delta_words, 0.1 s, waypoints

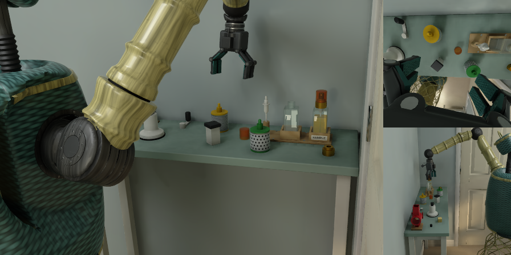R 113 316 1365, -10 99 -6, 80 5 -59, 112. Camera 544, -2 34 94, 100 7 0

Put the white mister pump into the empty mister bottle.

R right 66 down 29 away 6 tipright 1 open 1
